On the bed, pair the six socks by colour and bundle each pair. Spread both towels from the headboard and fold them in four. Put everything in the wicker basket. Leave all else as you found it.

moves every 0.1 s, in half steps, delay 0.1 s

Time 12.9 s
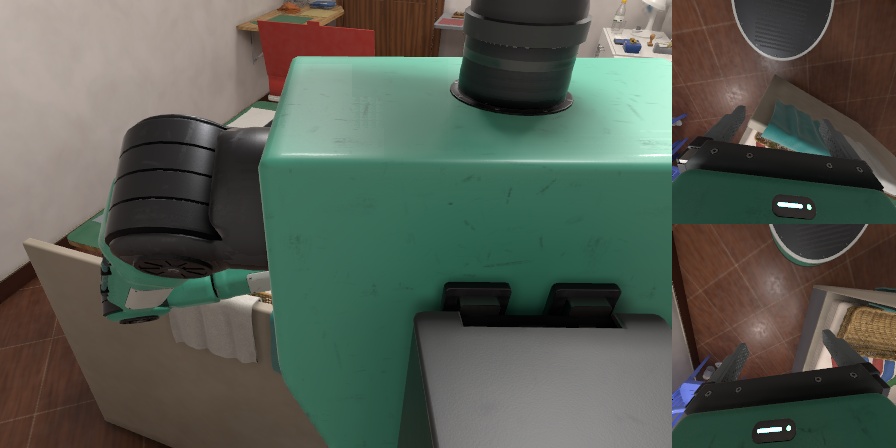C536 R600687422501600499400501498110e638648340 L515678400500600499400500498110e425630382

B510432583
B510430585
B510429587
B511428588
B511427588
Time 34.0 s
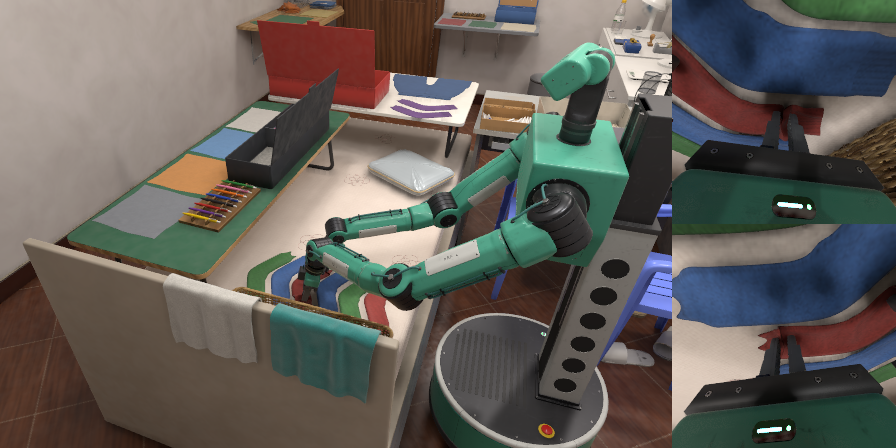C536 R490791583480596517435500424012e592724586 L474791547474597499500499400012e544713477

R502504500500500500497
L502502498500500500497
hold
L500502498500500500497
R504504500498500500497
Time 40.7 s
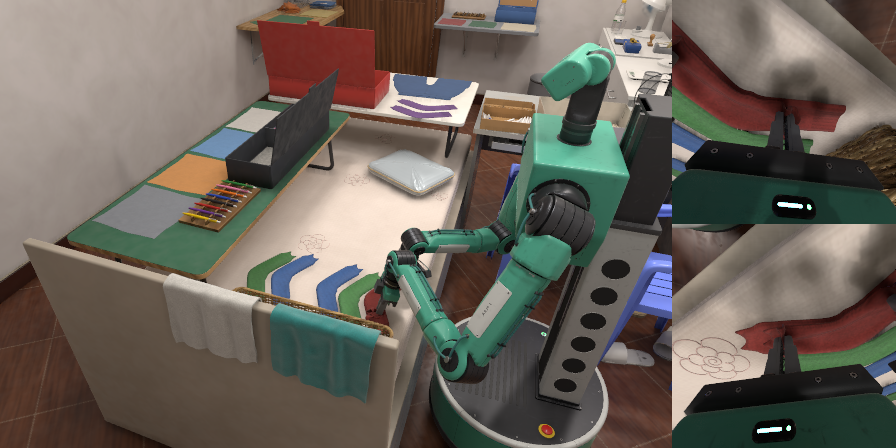C536 R552788564479597516436499423003e648753588 L536788528474597500500499400003e579741441

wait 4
R500498498
hold
hold
hold
R509498507500500500537 L501498490500500500537
R515498515 L501498480
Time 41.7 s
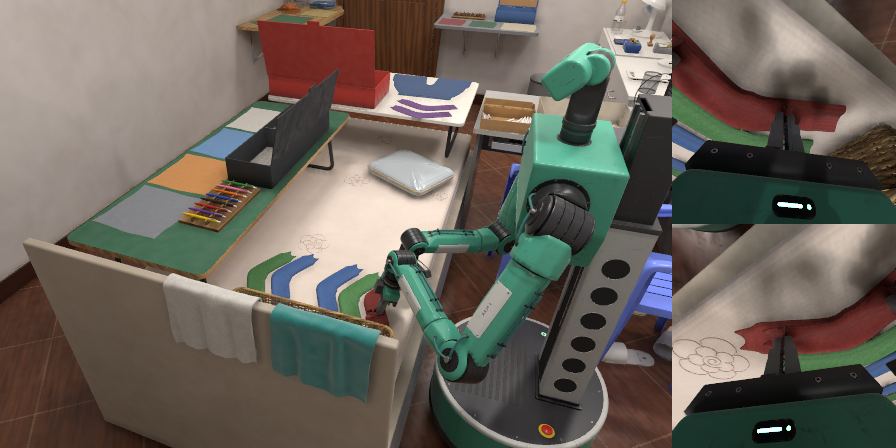C536 R552788563479597516436499423003e648753587 L536788528474597500500500400003e580741441

R517500519 L502498476
R515498517 L502498478
R511498513 L501498486
hold
hold
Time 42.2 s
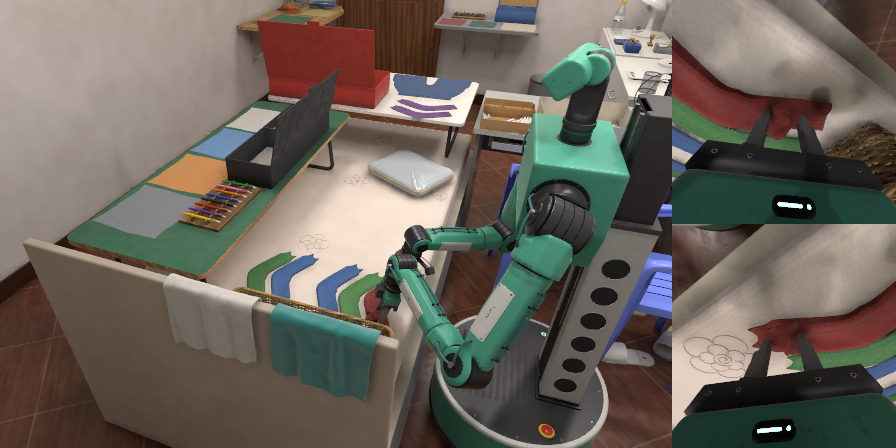C536 R555788567479597516436499423040e651754590 L536788523474597500500500400040e581740436

hold
R500476500 L500476500
R498454500 L498452500
R494438500 L494438502500500502500
R490440505 L492442505
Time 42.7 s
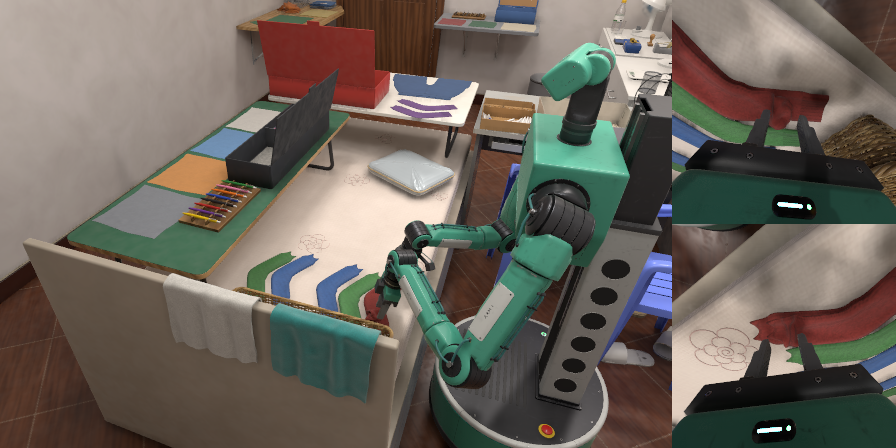C536 R555782567479597516436499423040e650754590 L536781523474597500500500400040e579739436

R481460509502498502500 L482462507500498502500
R471484512504498504500 L471482510500498504500e479492512
R457498517504498506500 L459498511500498506500e477490516
R443500520504496506500 L447498516501498508500
R430498525504496506500 L433498519501496508500
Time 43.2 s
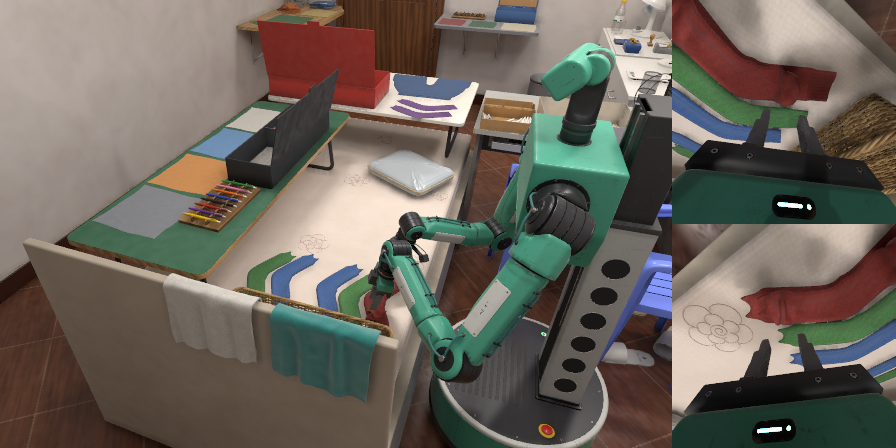C536 R548775570477596518437499423040e643752590 L529775525472596500501500400040e575737439

R420498528504498506500e437482515 L423498522500496506500
R412498532504498504500 L416498524500498506500
R406498535504496504500 L410496527498498506500
R400496537502496506500 L406496527499498508500
R399496539502498506500 L402496527501498508500e457474547
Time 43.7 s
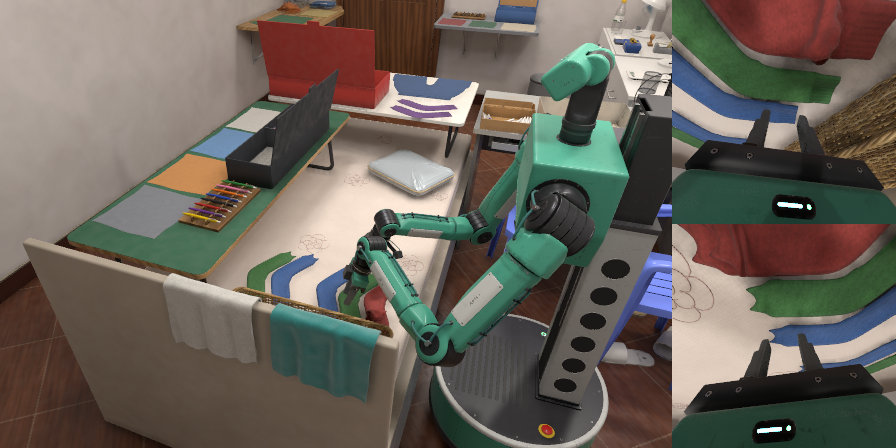C536 R527775577473594521439500421040e627747593 L509775530466594498504500400040e566735448

R398496537504498506500 L402496527501498508500e457470549
R396498538504498506500 L400496527501498508500e458468555
R399498539505496508500 L404498527500496506500
R404496537 L406498527500496506500
R410496535504498506500 L412496526501498508500
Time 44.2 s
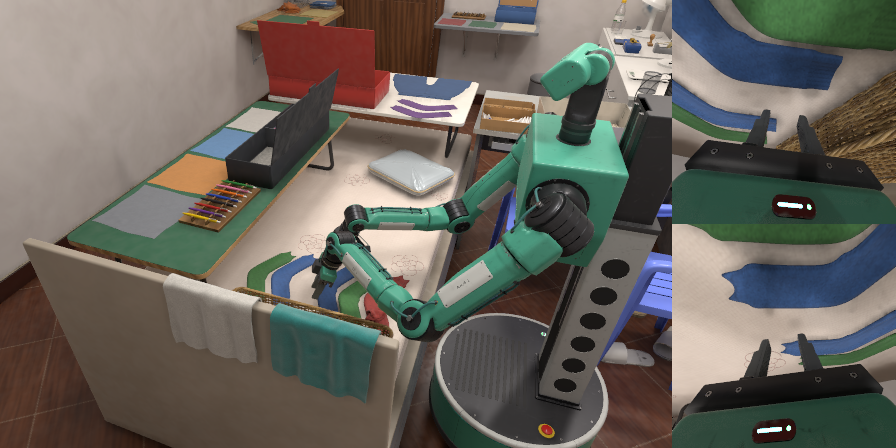C536 R497776588468592523441500419040e607736594 L480775538461592497507500400040e556727462

R416500532504498506500 L417500522501498508500
R424514530 L423514522
R432528529 L429528521
R446532524 L445532516
R463526517 L461526511
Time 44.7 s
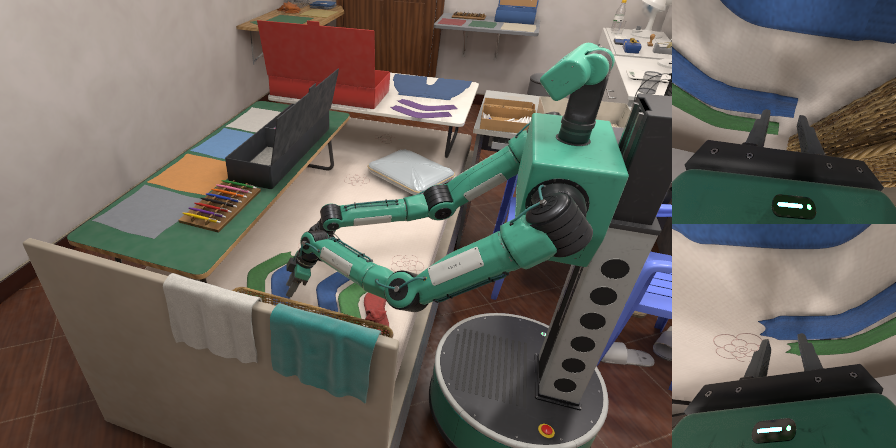C536 R476780595466591525442501418040e589720592 L459780544458591497508500400040e549718479

R482514507 L480514505
R496504502500500502500
L502498498
hold
hold
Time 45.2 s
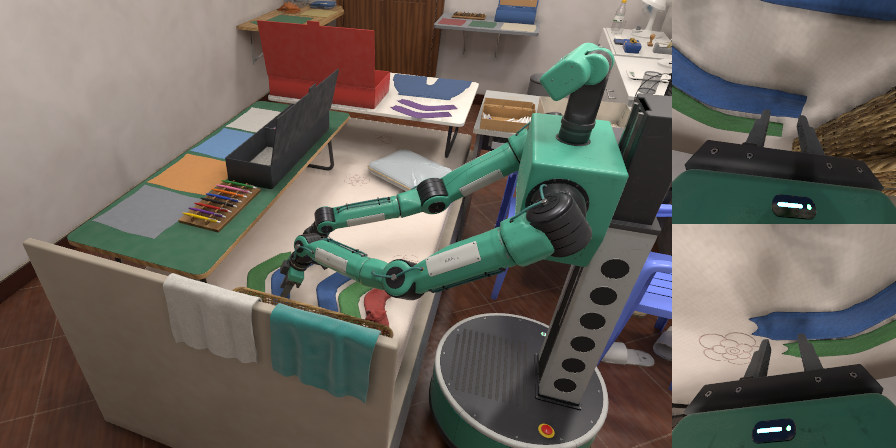C536 R473783597466591525442500418040e582712589 L455783545458591497508500400040e547714486

hold
R504496500
hold
hold
R504496500
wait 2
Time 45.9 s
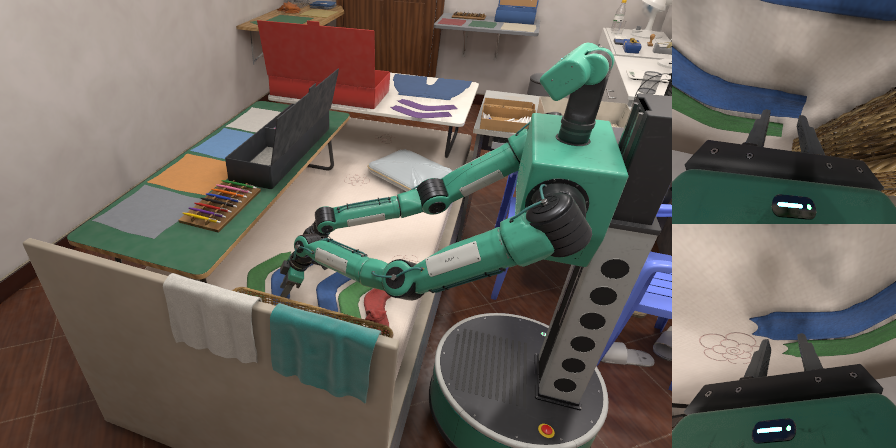C536 R473783597465591525442500418040e583713590 L455783545458591497508500400040e547714486

R504502502 L502502500
R504510502 L504510500
R504518502 L504518502
R506520500 L504522504
R506518502 L502520502
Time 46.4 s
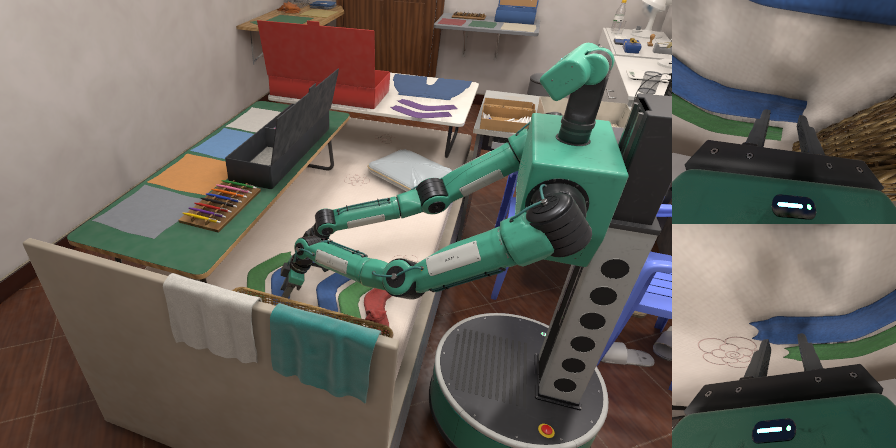C536 R473786597466591525442500418040e582712589 L456786545458591497508500400040e548714487

R504514502 L502514500
L502506500
hold
hold
hold
hold
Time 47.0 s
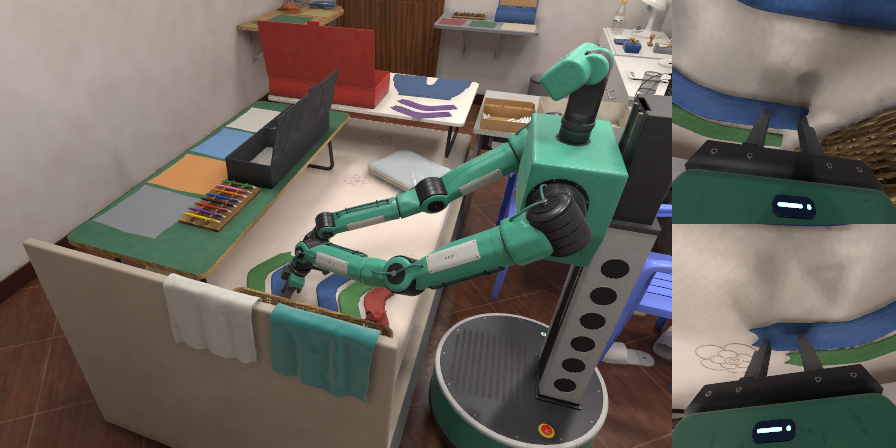C536 R473789597465591525442500418040e581710588 L456789545458591497508500400040e548714490

R504498500
R504500500 L504498500
R504500500 L504502500
R504502500 L502504500
R504502500 L502502500
R504502500 L502500500
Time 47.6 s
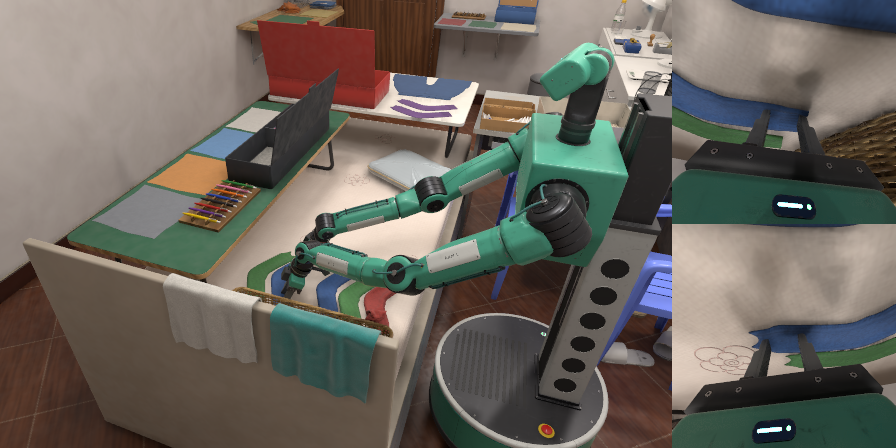C536 R473790597466591525442500418040e580710588 L456790545458591497508500400040e548714490

R504500500 L502502498
R506502500
hold
L502502500
R504504500
hold
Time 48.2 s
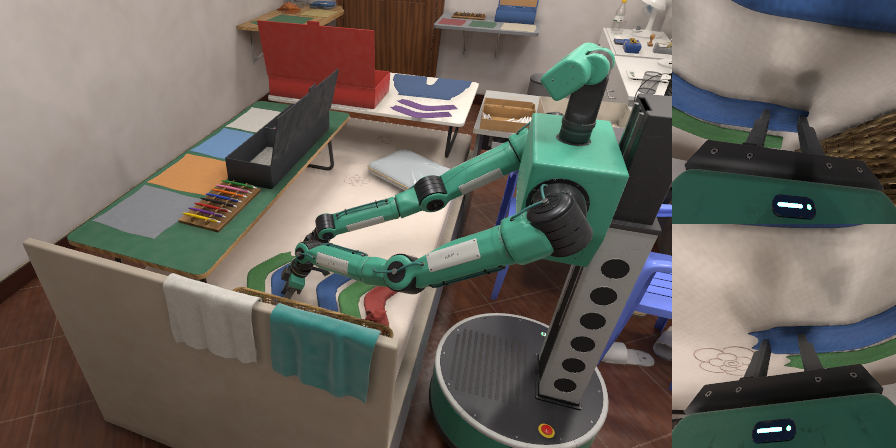C536 R473791597465590525442500418040e580709587 L456790545458590497508500400041e548713491

hold
hold
R506504502498500500497 L502502498500500500497
R506502500 L502504500
R506502498500502500497 L502504502500500500497
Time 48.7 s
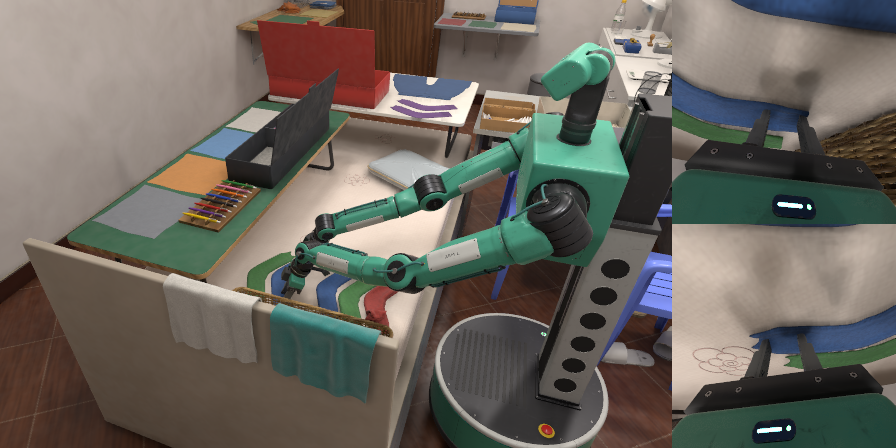C536 R473791597465591525442500418038e579707586 L456790545457590496508500400038e548713491

R504502498 L502502504
R504504498498500500497 L502502504502500498497
R502502496 L502502504
R504502496498500500497 L504504504500500500497
R504502496500500500500 L504504506
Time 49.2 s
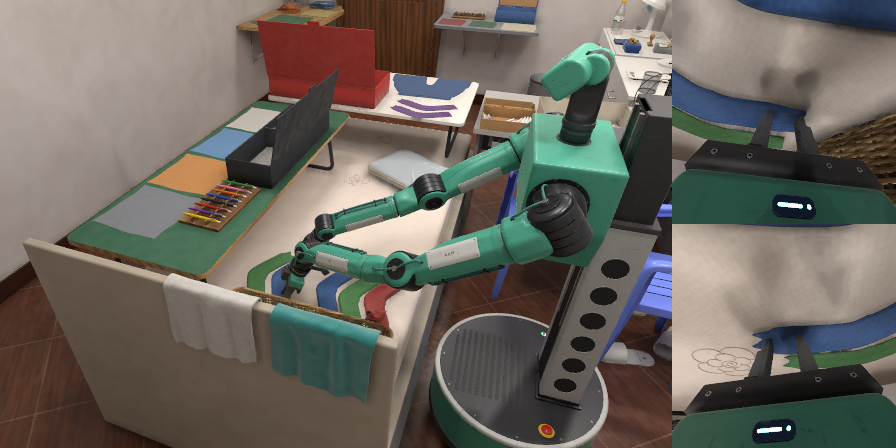C536 R472791596465591524442500418033e578706586 L455790546458591497508500400032e548712493

R504502496500500500497 L504502506500500500497
hold
R506502496500500500497 L502504504502500500497
R506500496 L502502506
R508500495498500500497 L502502506502500500497
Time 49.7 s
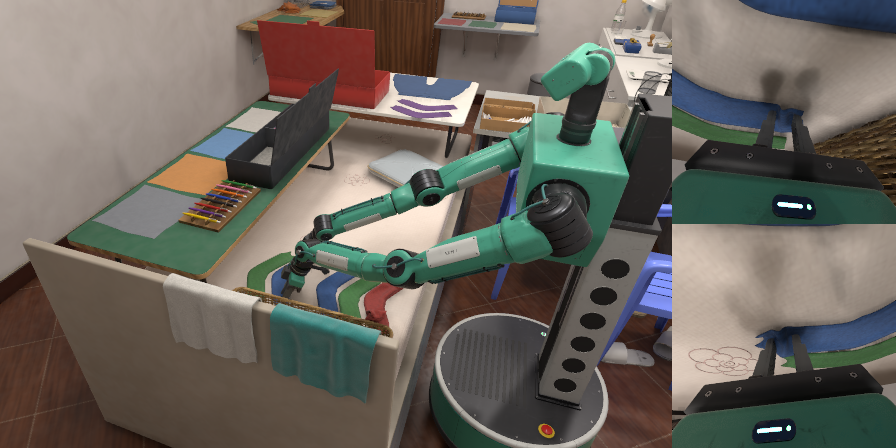C536 R472791595465590525442500418024e575700583 L455790547457590496508500400024e548712494

R508500497
R508500499500500500497 L504502500500500500497
hold
R508500499500500500497 L504502500500500500497
hold
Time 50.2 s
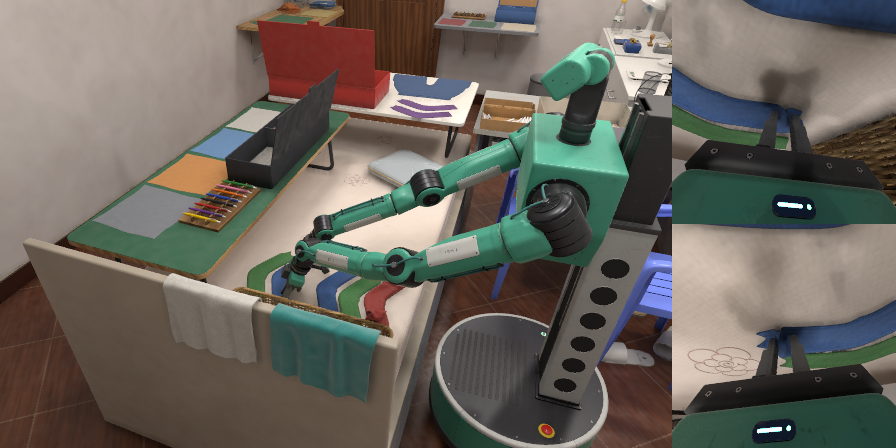C536 R471791595465590525442500418019e575701583 L455790548457590496508500400019e548711495

R508500501498500500497 L504502500502500498497
hold
R508500499500500500497 L504502498500500500497
hold
R508500499500500500497 L504502498500500500497
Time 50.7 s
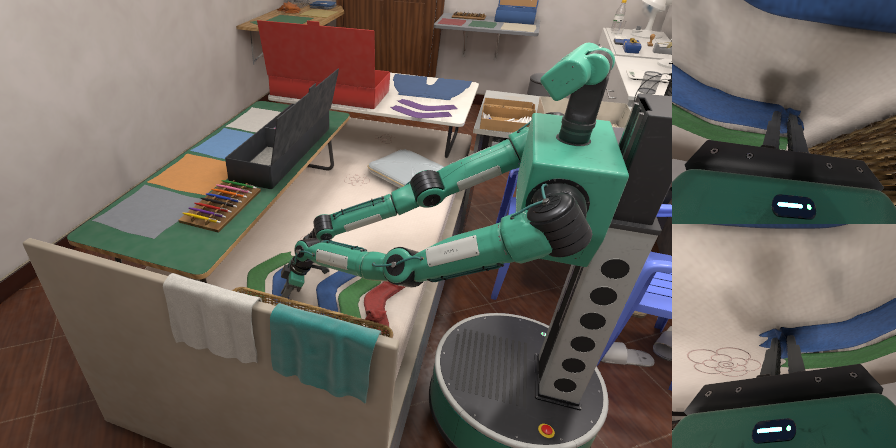C536 R471791595465591524442500418011e576702583 L455790548458591497508500400011e548711495

Re479460483
R508500501500500500497 L504502498500500500497
hold
hold
hold
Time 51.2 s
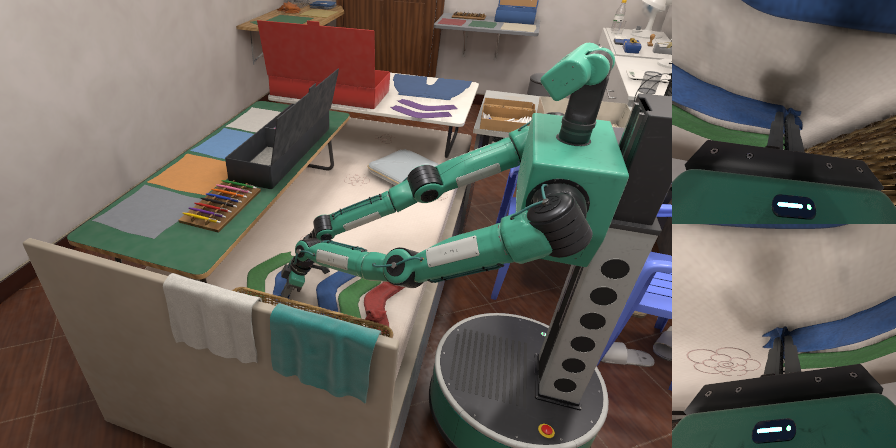C536 R471791595465590524442500418004e573696581 L455790548457590497508500400003e548711495

L502504498500500500497
R508498499500500498504 L502500498
R506490500e532558526 L504492496
R508480497e543580533 L506480496500498498504
R512466497e544572533 L508466495
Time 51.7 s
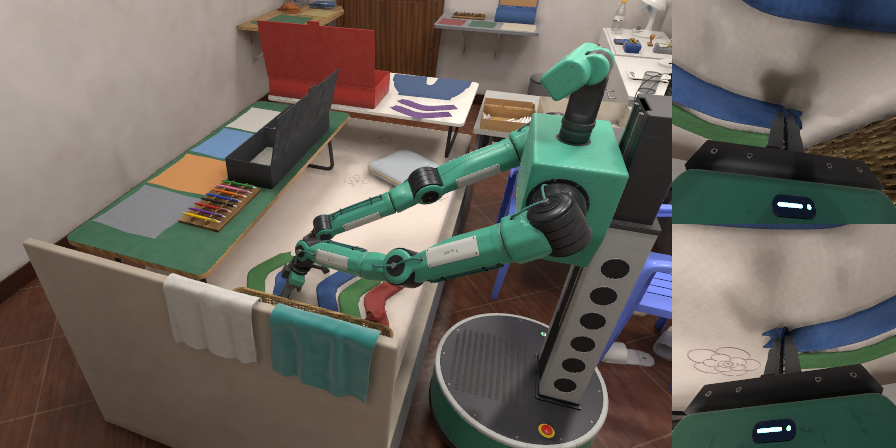C536 R471790595466591524442500418004e575700583 L455790548457590497507500400003e548712494

R516448495e538554527 L512450497502500500500
R522448494e536546521 L518450493
R525460492e529536514 L521460490
R529474490500500500500e529532508 L529474488
R537482485 L537482485
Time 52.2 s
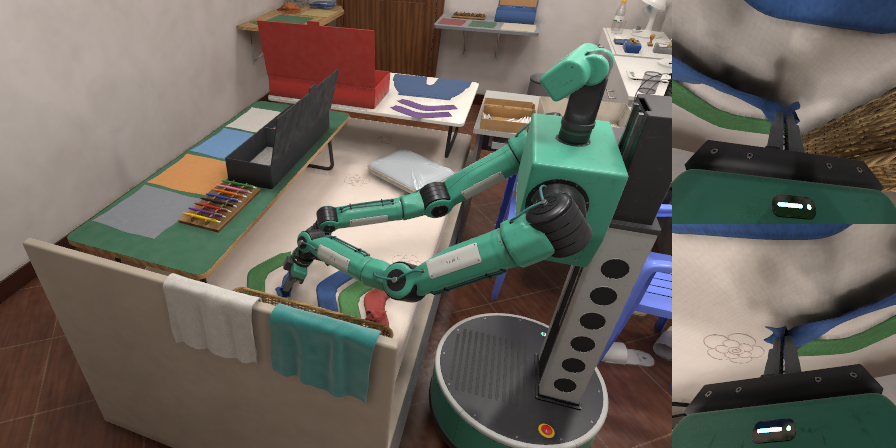C536 R475780594466591525442500419004e586717590 L459780547458591497508501400003e548716484

R547486483 L547486483
R555488480 L555488480
R561490478 L559490478
R563492477 L561492478
R560496476 L559496478
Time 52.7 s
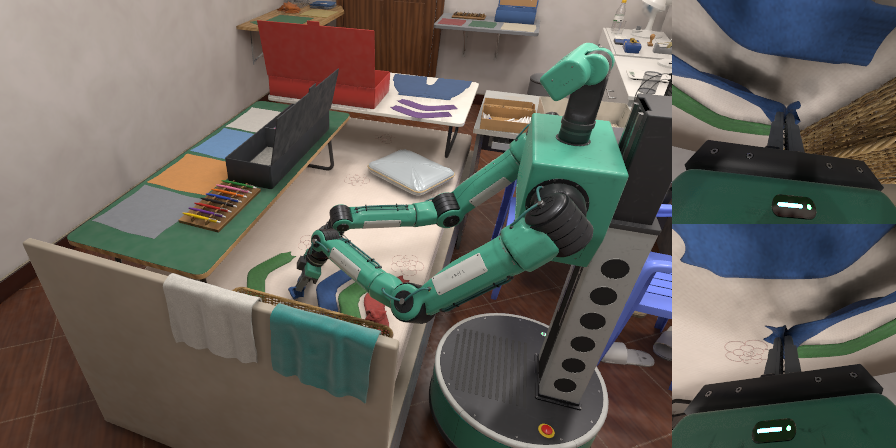C536 R487776589465590524442500419004e598729592 L471776542458591497508501400003e553724472

R557498478 L557498480
R555504480 L555504480e519518464
R553512480 L553510480e519518464
R551520480 L551518480e522518470
R549524482 L547524483
